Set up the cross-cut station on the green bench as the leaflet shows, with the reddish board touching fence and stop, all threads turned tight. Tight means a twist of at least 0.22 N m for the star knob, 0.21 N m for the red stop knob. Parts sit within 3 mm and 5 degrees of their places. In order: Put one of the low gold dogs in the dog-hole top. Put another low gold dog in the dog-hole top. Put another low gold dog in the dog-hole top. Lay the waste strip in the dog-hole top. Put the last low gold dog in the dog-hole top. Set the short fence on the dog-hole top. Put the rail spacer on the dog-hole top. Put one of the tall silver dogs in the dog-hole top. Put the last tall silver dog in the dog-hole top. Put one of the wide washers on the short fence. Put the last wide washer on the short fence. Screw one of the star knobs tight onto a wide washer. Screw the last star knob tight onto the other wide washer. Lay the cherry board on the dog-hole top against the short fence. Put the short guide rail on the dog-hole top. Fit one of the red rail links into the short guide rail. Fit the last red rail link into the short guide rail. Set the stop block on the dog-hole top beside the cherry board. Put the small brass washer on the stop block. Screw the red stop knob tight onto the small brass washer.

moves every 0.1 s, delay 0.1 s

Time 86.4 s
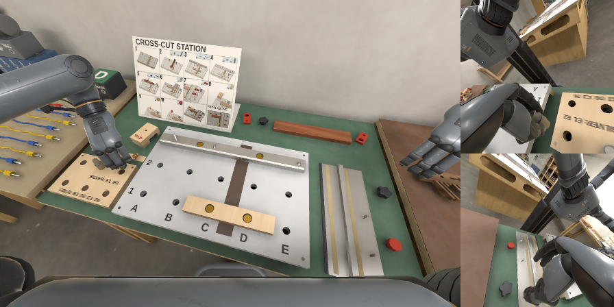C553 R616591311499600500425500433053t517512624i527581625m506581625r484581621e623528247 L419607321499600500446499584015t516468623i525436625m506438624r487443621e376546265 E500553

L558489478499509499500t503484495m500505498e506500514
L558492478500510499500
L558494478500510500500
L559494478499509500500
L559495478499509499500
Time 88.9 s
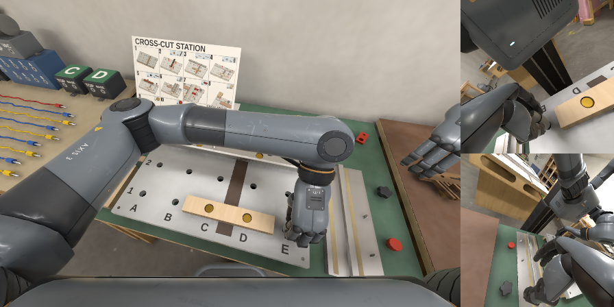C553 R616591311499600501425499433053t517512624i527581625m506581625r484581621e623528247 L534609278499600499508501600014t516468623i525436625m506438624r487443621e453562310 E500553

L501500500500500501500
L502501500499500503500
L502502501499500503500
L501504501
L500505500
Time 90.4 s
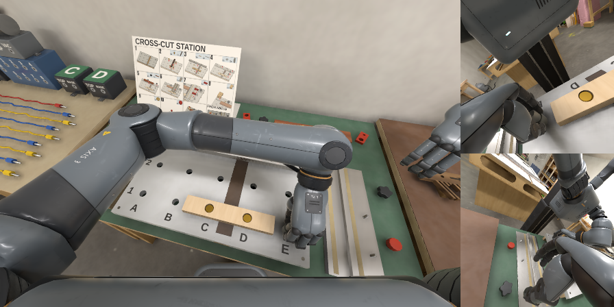C553 R616590311499600501425500433053t517512624i527581625m506581625r484581621e623528247 L535615278496600498508502600015t517468623i525436625m506438624r487443621e455564310 E500553

Lt501493498i499506498m500502499
L500502500t500499500i500500501m500501500
Lt500501500i500499500m500499500r500499500
L500498500t500502500i500498500m500498500r500498500
L499484500t500502500i500498499m500497500r500497500
L498467501t500499500i500501500m500501500r500499500
L493453502500499500500t500505500i500496500m500495500r499494500e493478505
L485444504500497500500t500510500i501492500m500490500r499487500e484473506
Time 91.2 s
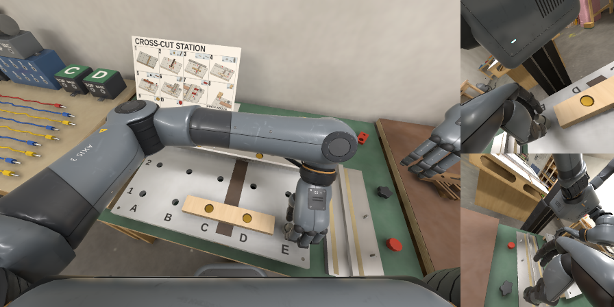C553 R616591311499600500425499433053t517512624i527581625m506581625r484581621e623528247 L534608278496600498508502600020t516471624i525433625m506436624r486441621e455562310 E500553

L473447510500494500500i501493499r499487500
L461455514500492500500r499490500
L450467518499490500500i500499500
L443479521499488500500e435496492
Re500500500 L440489522500488500500e433497484
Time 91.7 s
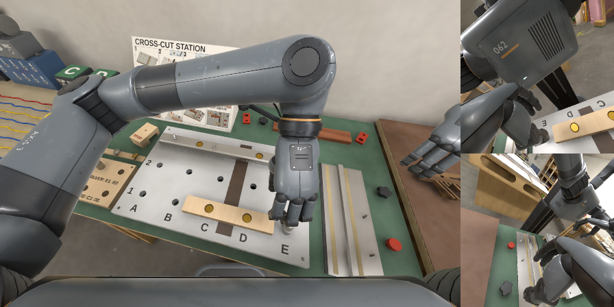C553 R616591311499600500425499433053t517512624i527581625m506581625r484581621e623528247 L517583284497600498495502600037t516480624i526426624m506426624r485426621e435552312 E500553

L438495522500488501500e434499476
Re500497500 L438500522500487501500e436499469
L438505522500487501500e439498463
L438507522499488501500
L439508522500488501500
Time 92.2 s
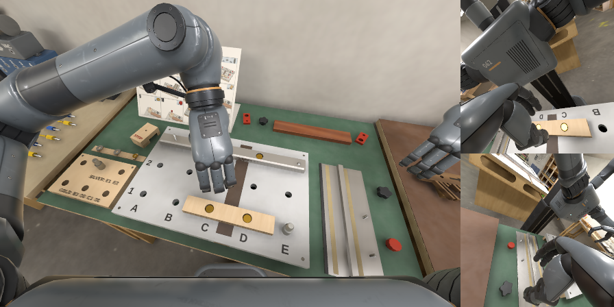C553 R616591311499600500425499433053t517512624i527581625m506581625r484581621e623528247 L484581296498600498472501596038t516480624i526426625m506426624r485426621e400551297 E500553

L439511521500487501500
L438513522500487501500
L439514522500488500500e475487459
L440515522500488500500e481485462
L440517522500488501500
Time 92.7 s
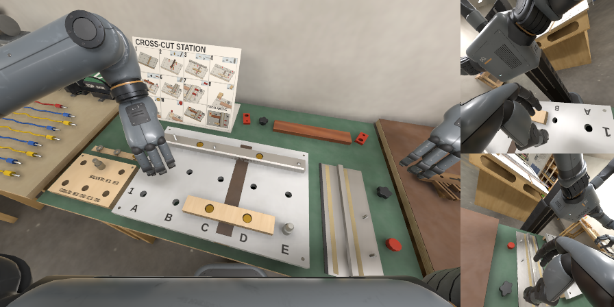C553 R616591311499600500425499433053t517512624i527581625m506581625r484581621e623528247 L451586308500600498450502586038t516480624i526426625m506426624r485426621e380547272 E500553

L440518522501488501500
L440519522501488501500
L441520521500488501500
L441522521500488501500
L441523521500488501500
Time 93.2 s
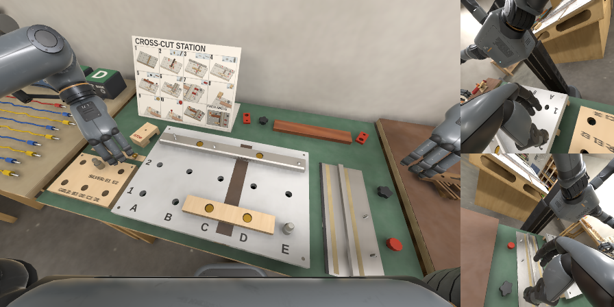C553 R616590311499600501425500433053t517512624i527581625m506581625r484581621e623528247 L419595319500600498431502573038t516480624i526426625m506426624r485426621e375543259 E500553

L443524520501488501500
L449525518501489501500e501510507
L464526512500493501500e502510508
L479524506500496501500
L491515502
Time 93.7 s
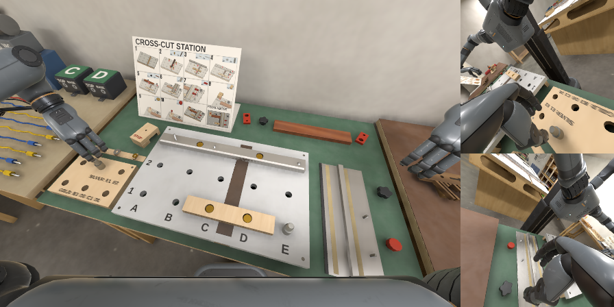C553 R616591311499600501425500433053t517512624i527581625m506581625r484581621e623528247 L392609329501600498418502558038t516480624i526426625m506426624r485426621e375549261 E500553

hold
hold
hold
hold
L501508500
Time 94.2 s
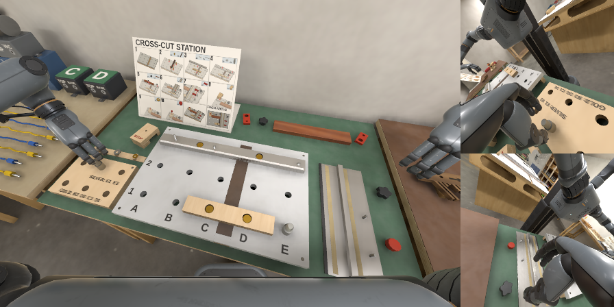C553 R616591311499600501425500433053t517512624i527581625m506581625r484581621e623528247 L389613329500600498417501556038t516480624i526426625m506426624r485426621e375551262 E500553

L502516500
L502520499
L500520500t501496500i500504500m500502501r500502500
L500517500t501494500i499506500m500504501r500505500
L500513500m500504500
